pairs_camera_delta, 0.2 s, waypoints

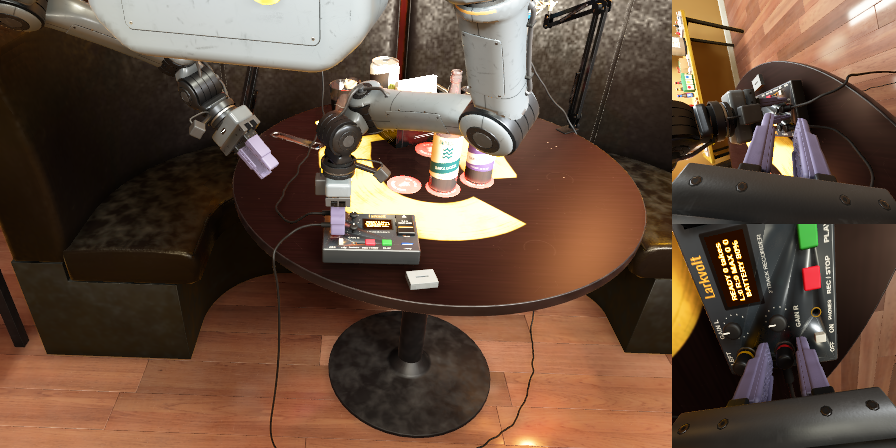R 4 -1 1213, -1 82 57, -2 57 -82, 29. L -140 -115 1172, 65 76 3, -52 42 74, 24. Camera 1510, 1 -82 -57

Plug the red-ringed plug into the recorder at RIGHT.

R: position x=+1 y=-9 z=-7 rotation rx=-0.1 ry=-0.1 rz=+0.1 | L: position x=+0 y=+0 z=+0 rotation rx=+0.6 ry=+0.2 rz=+0.2
